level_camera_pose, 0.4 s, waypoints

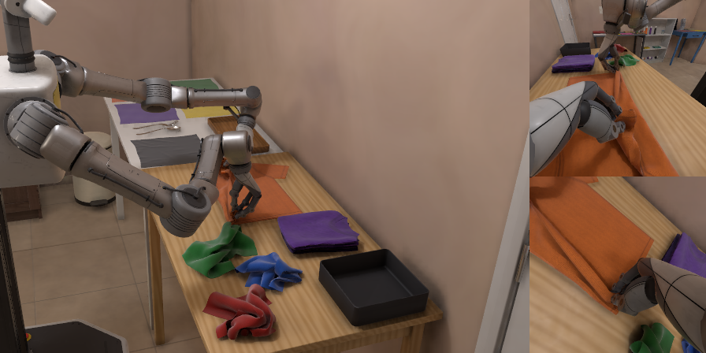R -60 933 1643, -44 88 -16, 83 47 31, 0, tips 19 52 131, 26 62 136, 6 59 135, -11 53 131. L -100 908 1939, -51 83 -21, -38 -1 92, 0, tips 18 -46 132, 24 -62 135, 7 -63 135, -11 -58 131. Base. Camera 1747, 2 44 90, 100 -4 0
R485733661456588484583547531000t500500500i500500500m500500500r500500500 L475727735449583479462499592000t500500500i500500500m500500500r500500500 B500500500

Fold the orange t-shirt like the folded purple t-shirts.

R484733660t504532480i494473487m499486493 L471730733451585479462500592000t500490497i499508497m500504498
